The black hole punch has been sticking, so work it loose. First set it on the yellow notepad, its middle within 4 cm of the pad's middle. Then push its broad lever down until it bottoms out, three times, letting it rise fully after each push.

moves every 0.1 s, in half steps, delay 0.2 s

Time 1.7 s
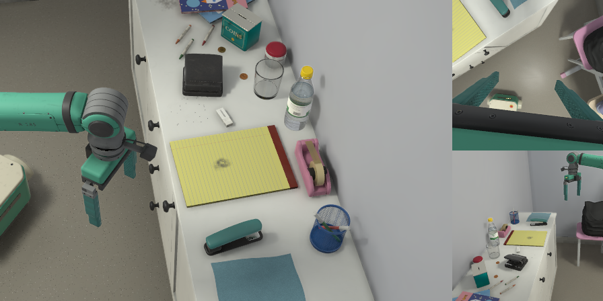C553 R465823460500600500456500410128e371767480

hold
R503502513
R510504531500498498500
R517510559498494498500
R526514584497492495500e505514503
R533518602497490495500e511516505
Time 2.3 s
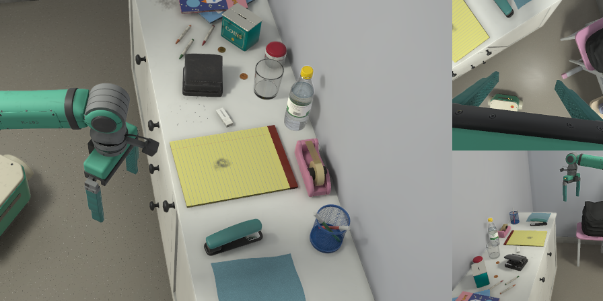C553 R466823465501600500457500410128e371768480

R532518605499490496500e519518508
R531518607501490496500e524520512
R532518605499490496500e528518512
R534518606499490494500e533518516
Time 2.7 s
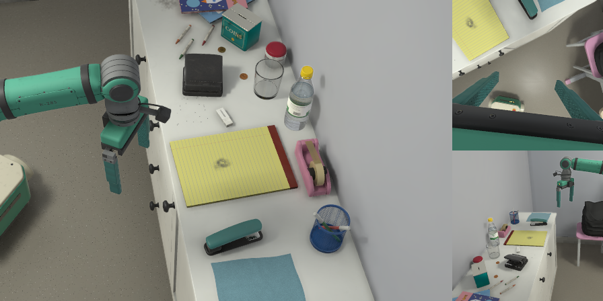C553 R472827487504600498464499407128e373771481

R534518606499490494500e537518518
R532518605499490496500e540516521
R532518605499490496500e544514524
R532518605501490494500e545514527
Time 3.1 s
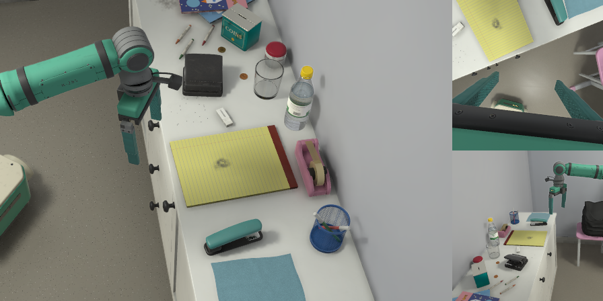C553 R479831510508600497471499404128e380775484

R532518605501490494500e549514529
R532518605499490494500e552514534
R534518606499490494500e553512537
R534516606499490494500e554512541
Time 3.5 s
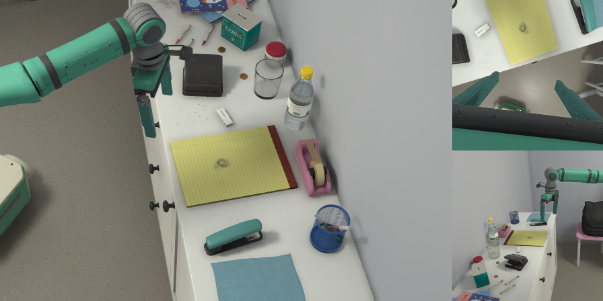C553 R486835533512599497478500402128e391778490

R532516605499490496500e556512543
R531518607501490496500e555512547
R530518605501490494500e553512549
R530518605499490494500e552510553
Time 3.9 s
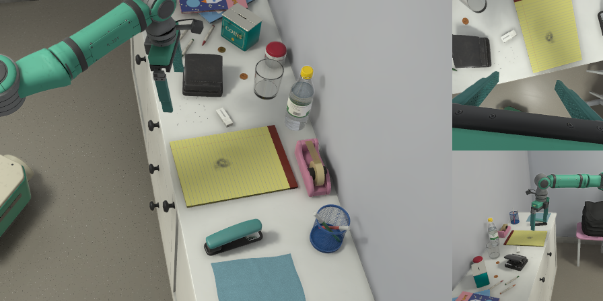C553 R494839556516599497485499401128e404780499

R531516609499490494500e554508559
R535518610501490494500e555508564
R535520608501488494500e553510567
R531530601499490494500e545516565
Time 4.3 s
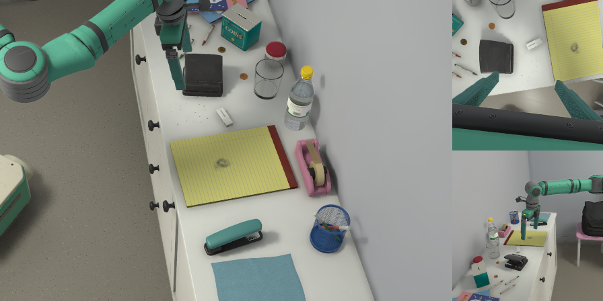C553 R500843579520598498492500400128e415782511

R529546591500490492500e536524559
R520552566501492494500
R513548534501494496500
R506534512
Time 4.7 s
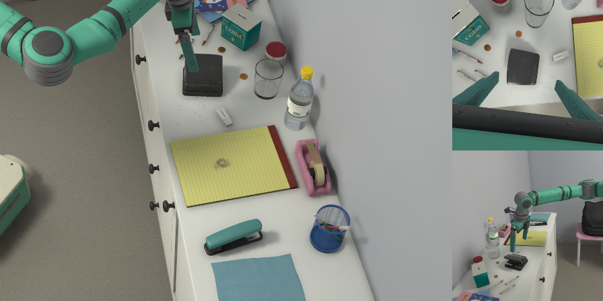C553 R505849599524597499500500400128e425785526

R501516504
hold
hold
R502500498
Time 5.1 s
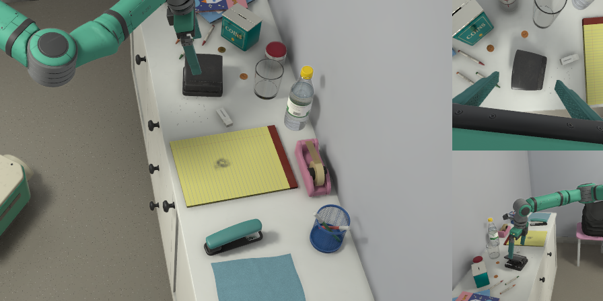C553 R507857604526597500502500400128e426790530

R507512495
R512530494
R516558493e496524507
R515578497e497532512
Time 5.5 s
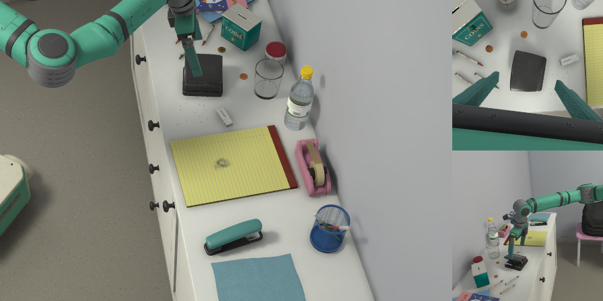C553 R508859603526597500502500400128e426791530

R515582497e495538515
R511574498e495538515
R508556500e495526511
R506536501
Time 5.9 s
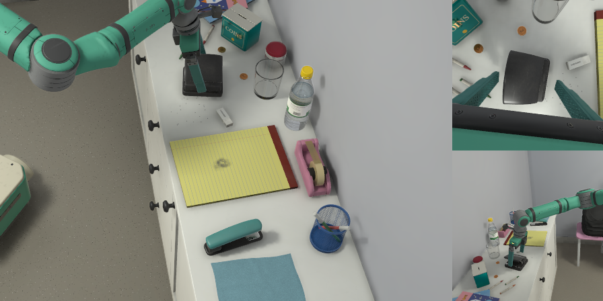C553 R511875602525597501502500400128e426797533

R502520500
R502512500500500498460
R502504500500500498460
R502500498500500500460
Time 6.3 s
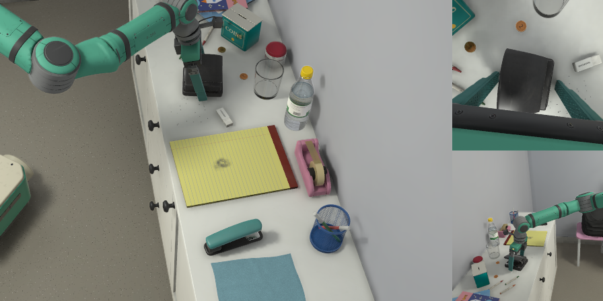C553 R512882602526597501502500400128e425802535

R502498500500500500490
R502500500500500500490
R500498500500500500490
hold
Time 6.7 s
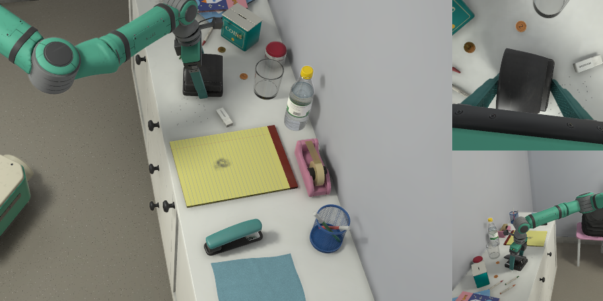C553 R513883602526597501502500400105e425802535

hold
hold
hold
hold
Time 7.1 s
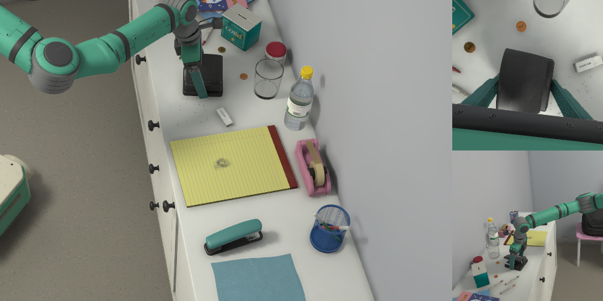C553 R513883602526597501502500400105e425802535

hold
hold
R500478498
R503454495
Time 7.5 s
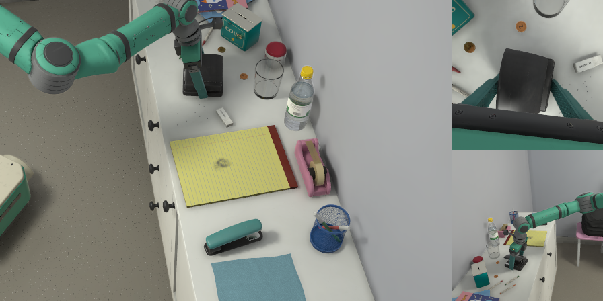C553 R513883602526597501502500400105e425802535

R509432477e502462480
R512424456e499456469
R520440427e490466461
R527470408e484480462
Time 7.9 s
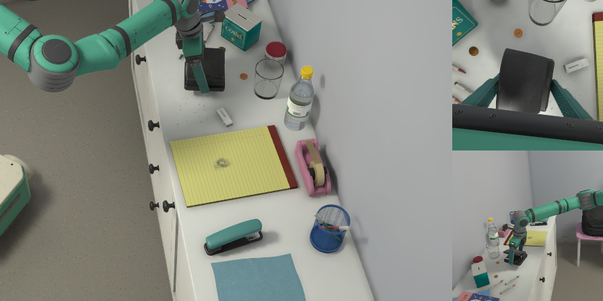C553 R513875600526597501502500400105e425798533

R531490398e481488465
R531494398e482492469
R531498396e483492474
R531498396e487492477
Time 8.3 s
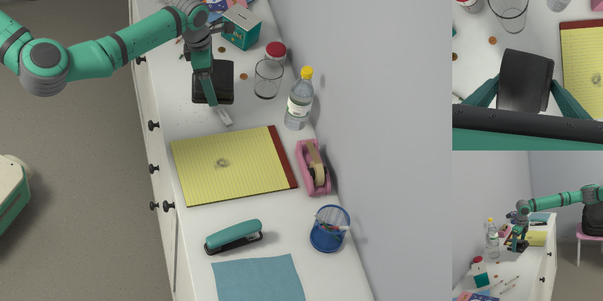C553 R520867579526597501503500400105e422793525

R531496398e490492481
R529496396e493492486
R529498396e496490491
R531502400e500492498
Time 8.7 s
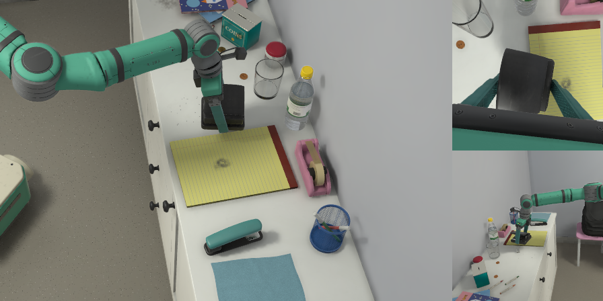C553 R527867557526597501503500400105e419791520

R527516406e506500508
R525532415e509508516
R516542446e508514518
R507540477
